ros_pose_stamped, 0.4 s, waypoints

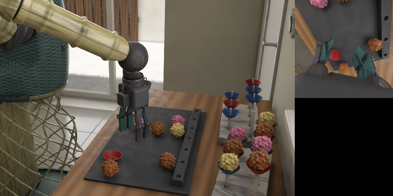R 608 -446 100, 1 1 -100, 79 -61 0, 66. Base. Camera 842 -1386 627, -18 90 -40, 98 20 0
pose: {position: {x: 0.6080, y: -0.4464, z: 0.0997}, orientation: {x: -0.896, y: -0.443, z: -0.004, w: 0.003}}
gripper: {position: 0.0656}
base: {forward: 0.0000, left: 0.0000, turn_left: 0.000}

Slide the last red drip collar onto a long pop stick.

pose: {position: {x: 0.5472, y: -0.4852, z: 0.0685}, orientation: {x: -0.896, y: -0.443, z: -0.003, w: 0.003}}
